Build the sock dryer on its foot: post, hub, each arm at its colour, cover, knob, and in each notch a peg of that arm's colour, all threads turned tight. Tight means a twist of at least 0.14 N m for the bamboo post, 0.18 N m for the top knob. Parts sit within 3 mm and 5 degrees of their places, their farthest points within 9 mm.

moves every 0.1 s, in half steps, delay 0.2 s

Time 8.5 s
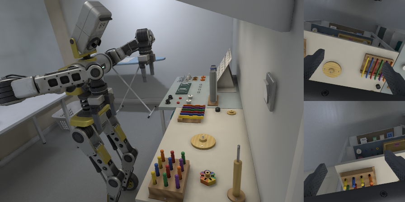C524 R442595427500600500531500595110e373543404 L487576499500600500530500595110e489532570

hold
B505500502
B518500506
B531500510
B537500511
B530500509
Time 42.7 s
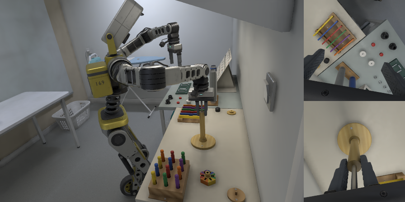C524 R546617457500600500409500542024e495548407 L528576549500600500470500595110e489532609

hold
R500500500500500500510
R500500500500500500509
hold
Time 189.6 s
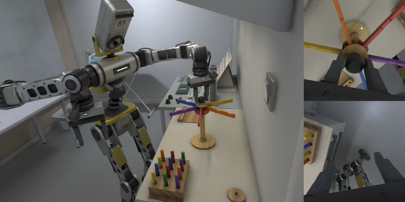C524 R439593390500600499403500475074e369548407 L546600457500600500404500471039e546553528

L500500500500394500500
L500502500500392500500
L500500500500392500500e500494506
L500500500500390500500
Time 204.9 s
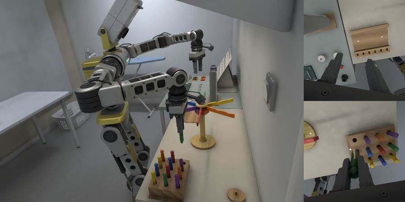C524 R516603411500600500469500405014e446552391 L561590543500600500432500427045e516543599

hold
hold
hold
R500486500
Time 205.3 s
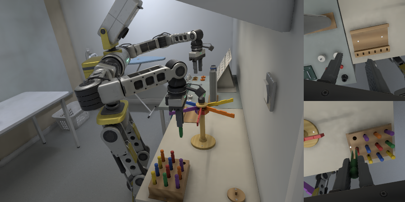C524 R515599411500600500469500405014e447551391 L561590543500600500432500427045e516543599

R500466500
R502440499
R500426500
R500434500
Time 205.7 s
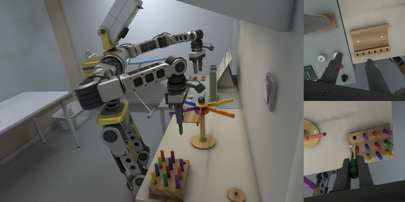C524 R516592411500600500469500405014e447549391 L561590543500600500432500427045e516543599

R500456500
R500478500
hold
hold
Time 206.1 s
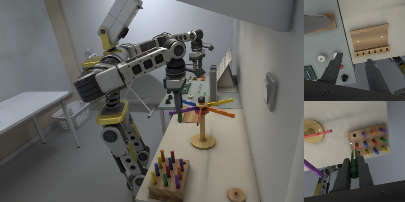C524 R515582411500600500469500405014e448544391 L561590543500600500432500427045e516543599

hold
R500486500
R500468500
R500440500
R500424500e509462508
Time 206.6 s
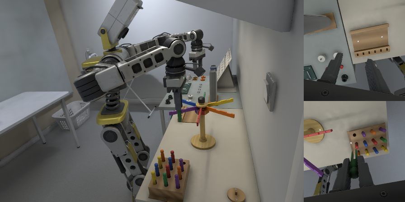C524 R515580411500600500469500405014e449542392 L561590543500600500432500427045e516543599

R500434500
R500458500
R500478500
hold
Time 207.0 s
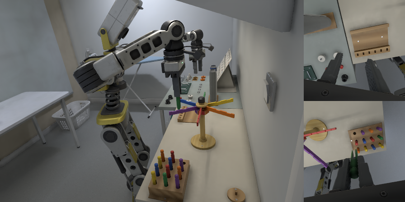C524 R515566411500600500469500405014e450535393 L561590543500600500432500427045e516544599

hold
hold
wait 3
Re493484504
Re490474506
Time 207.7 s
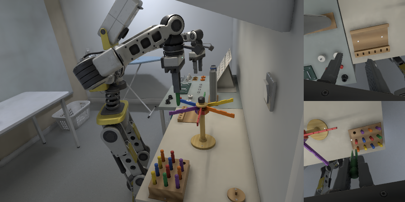C524 R515564411500600500469500405014e450534393 L561590543500600500432500427045e516544599

Re490474506
Re490476506
R492506499500498500500e486492502
R483514501500496500500e485516494
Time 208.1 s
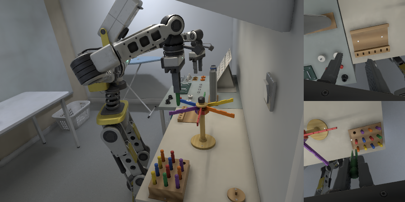C524 R515564411500600500469500405014e448529395 L561590543500600500432500427045e516543599

R480516501500494500500e487530490
R483512501500492500500e489522493
R486510502500492500500
R486510502500492500500
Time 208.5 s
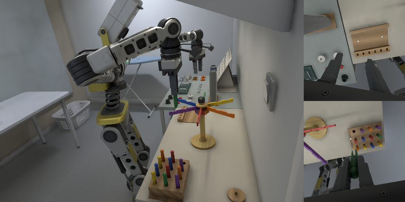C524 R512567411500600500472500404014e445533393 L561590543500600500432500427045e516544599

R487510500500492500500
R487510500500492500500
R486510502498492501500
R483510499500492503500e493528495
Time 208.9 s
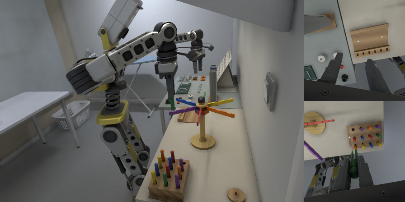C524 R509569412500600500478500402014e444540392 L561590543500600500432500427045e516544599

R485512497501492502500e492524496
R488510502500490500500e496528495
R480518507499482498500e467488501
R461530509500470500500
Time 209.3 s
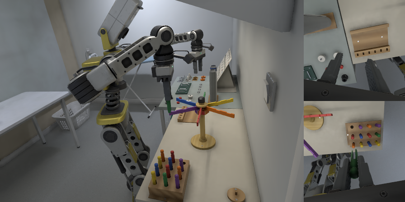C524 R506572412500600501484501401014e443546391 L561590543500600500432500427045e516544599

R445540509500464500500
R446542519500468500500
R460540539503476500500
R481532561503478500500
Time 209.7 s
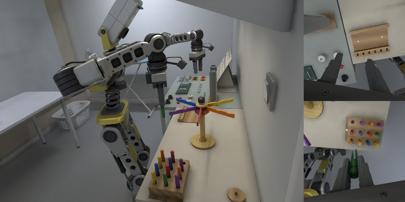C524 R497578414500600499506499400014e428535394 L561590543500600500432500427045e516544599

R508516584500474500500e559546479
R528502589500470500500
R535498575501472502500
R533496564501476502500e631610500
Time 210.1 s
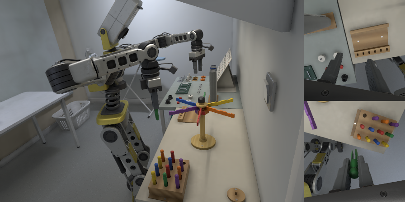C524 R495584429500600500525500403014e438543392 L561590543501600500432500427045e516544599

R530494561500478500500e614572514
R535492567500474500500e603524523
R543492573500472500500e601500530
R550492578500470500500e604494540
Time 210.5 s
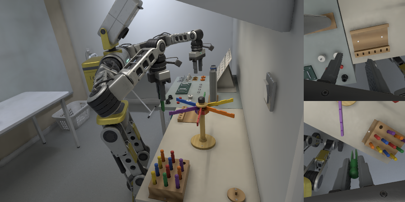C524 R502582443500600500543500410014e463559394 L561590543501600500432500427045e516543599

R562494583502472499500e603484551
R575496589502474499500e599468558
R586496587502466499500e588452562 Le498502501
R595498582502454499500e574446563
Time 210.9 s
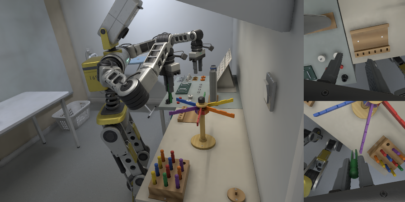C524 R515581460499600500562500421014e486555405 L561590543500600500432500427045e516543599

R597500578502448499500e565442568
R597500575502448499500e562458576
R595500572502452499500e557480580
R588504564503460497500e551490582
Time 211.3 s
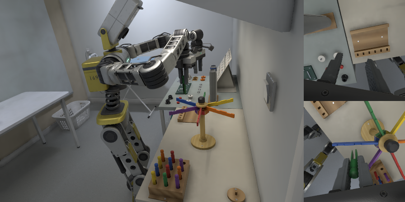C524 R535581478499600499584500446014e502544420 L561590543501600500432500427045e516543599

R576514543503476497500e536500564
R562524521
R545526504502498499500
R529524494
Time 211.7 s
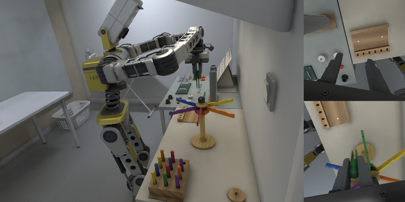C524 R552582490500600499595500468014e510543435 L561590543500600500432500427045e516544599

R515514496
hold
R500500500
hold
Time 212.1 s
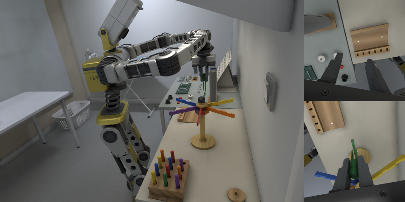C524 R558586489500600500595500468014e511545436 L561590543500600500432500427045e516544599

R499502498
R497508497
R496518495500502500500
R497528497
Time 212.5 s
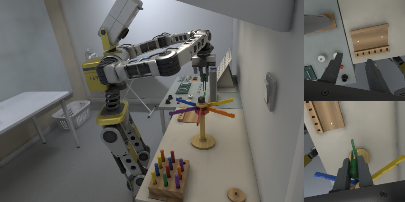C524 R558587489500600500595500468014e511545436 L561590543500600500432500427045e516544599

R499532498
R498536501
R498540501
R500548500500498500500
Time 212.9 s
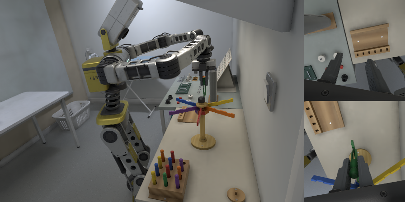C524 R557593489500600500594500467014e511548434 L561590543500600500432500427045e516544599

R499554498
R499548498
R497540500
R497532500
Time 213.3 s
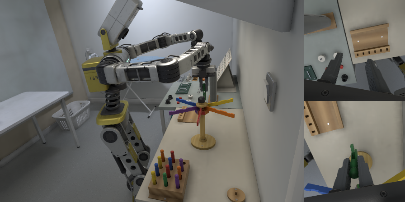C524 R557602489501600500595499468014e510552434 L561590543500600500432500427045e516544599

R499528498
R499520498
hold
hold
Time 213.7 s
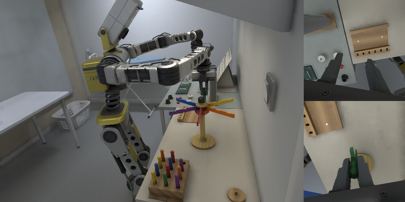C524 R557605489501600500595499468014e510554433 L561590543501600500432500427045e516544599

R499506498
R499500498500500503511
R499498498
hold
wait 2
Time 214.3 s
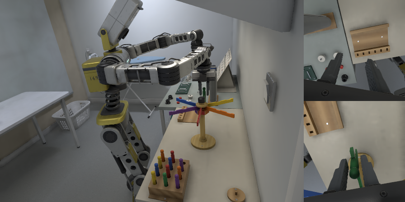C524 R557605489500600500595500468025e510554434 L561590543500600500432500427045e516544599

hold
R500486500
R500470500
R500452500
R500444500
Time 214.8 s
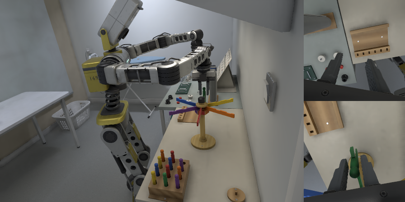C524 R557603489500600500595500468025e510552434 L561590543500600500432500427045e516544599

R494454490
R487472475500502500500
R471480446500508500500
R454482424500514500500
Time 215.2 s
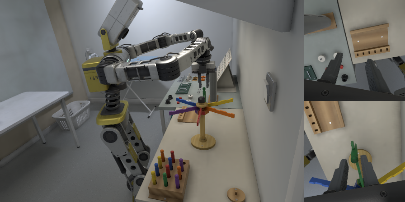C524 R556593487500600500595500468025e509548432 L561590543500600500432500427045e516544599

R443486404500526500500
R437490394500538500500
R434494391500546500500
R434498391500550503500
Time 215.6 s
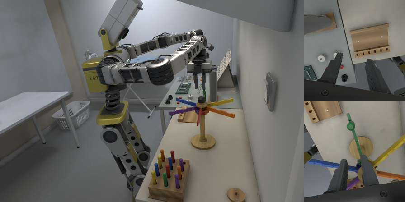C524 R546589470501600500589500454025e496548414 L561590543500600500432500427045e516544599

R434504391500550503500
R436508389500550500500
R436510389500550500500
R435514392500550503500
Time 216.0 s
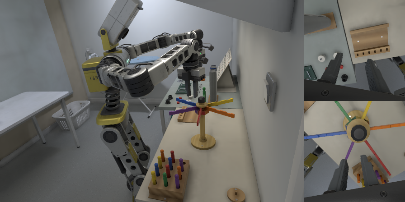C524 R531589446500600500566500425025e475550398 L561590543500600500432500427045e516544599

R437518394500550503500
R437524394498550501500
R437530394498550501500
R438536395500550500500
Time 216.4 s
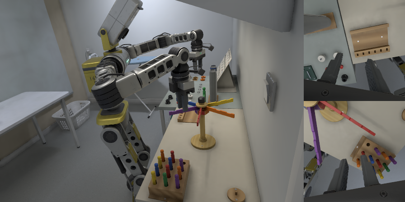C524 R517593422500600501533500406025e450552391 L561590543500600500432500427045e516544599

R441546398500550500500
R442558403498550501500
R449574412498546501500e441500508
R457586424499540498500e458502506
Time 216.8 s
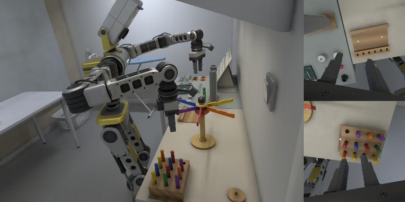C524 R504602400500600501496501400025e431551392 L561590543500600500432500427045e516544599

R469592448499528498500e477502504
R480590470500514500500
R491568486498506501500
R499542496
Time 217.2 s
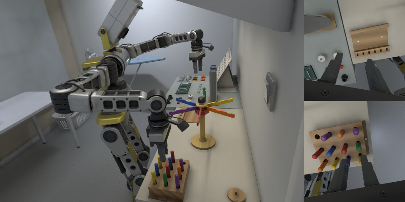C524 R495621386500600500470501405025e425552393 L561590543500600500432500427045e516543599

R500520500
hold
hold
hold
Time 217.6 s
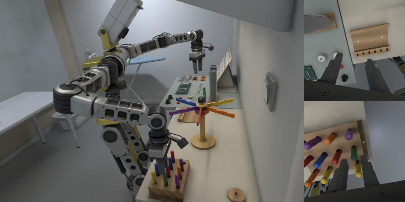C524 R495629385500600500469500405025e427551392 L561590543500600500432500427045e516543599

R501512502
R501528502
R501544502
R501552502
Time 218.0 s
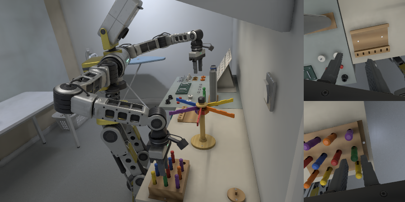C524 R495632385500600500469500405025e428552392 L561590543500600500432500427045e516543599

R500546500
R500534500
R500518500
R500506500
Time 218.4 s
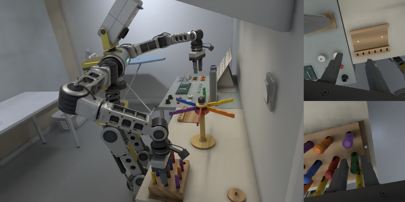C524 R495641385500600500469500405025e432552392 L561590543500600500432500427045e516543599

hold
R500500500500500500475
hold
hold
hold
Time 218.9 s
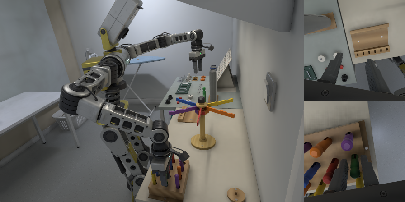C524 R495642385500600500469500405014e432552391 L561590543500600500432500427045e516543599

hold
hold
R500486500
R500470500
R500448500
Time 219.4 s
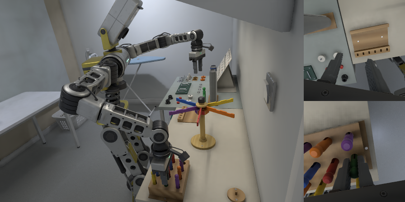C524 R495641385500600500469500405014e432552392 L561590543500600500432500427045e516543599

R500428500e469502503
R503412503500498500500
R505404509500494500500
R514398522500486500500
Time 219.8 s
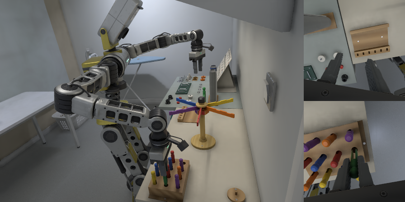C524 R495626385500600500469500405014e426552393 L561590543500600500432500427045e516543599

R525396539501476502500
R536402556501466502500
R544410568501456502500
R549422577500452500500
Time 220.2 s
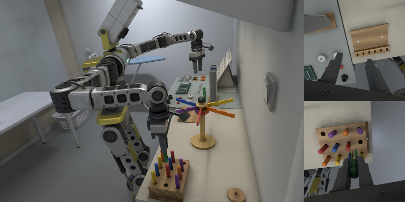C524 R500604393500600500486500401014e428551392 L561590543500600500432500427045e516543599

R552430584500452500500
R555438590500452500500
R559446592501452502500
R559454594501452502500
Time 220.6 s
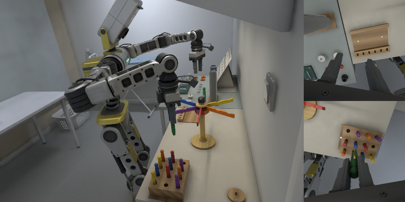C524 R511588411500600499522499402014e444551391 L561590543500600500432500427045e516543599

R560458596500452500500e603484520
R561464598502452499500e604478530
R562470599502452499500e603480539
R564478601500452500500e600478547
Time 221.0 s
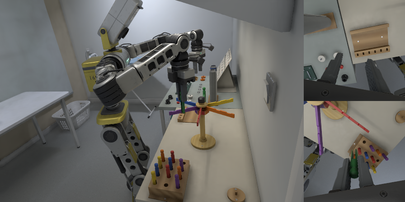C524 R524579431500600500556500417014e467548395 L561590543501600500432500427045e516543599

R564482603500452500500e593470555
R564490603502452499500e584458563
R564498601502454499500e574460566
R562508599502458499500
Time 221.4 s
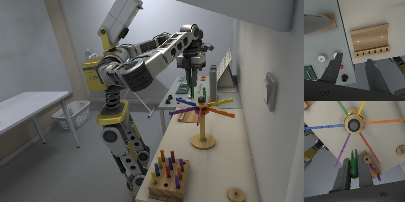C524 R538575454499600500582500442014e488541407 L561590543500600500432500427045e516543599

R560522596502464499500
R550542578500476500500
R535552554502488499500
R518548527
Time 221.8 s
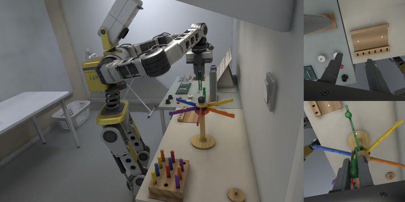C524 R550579474499600500594501466014e502539422 L561590543500600500432500427045e516543599

R506536508
R501520502499500498500
hold
R500500500500500500500
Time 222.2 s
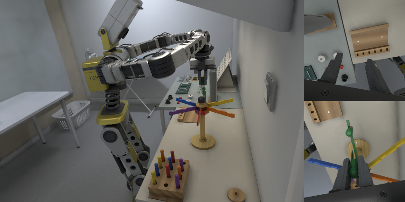C524 R553587477500600500595500468014e505543425 L561590543500600500432500427045e516543599

hold
hold
hold
R499510498
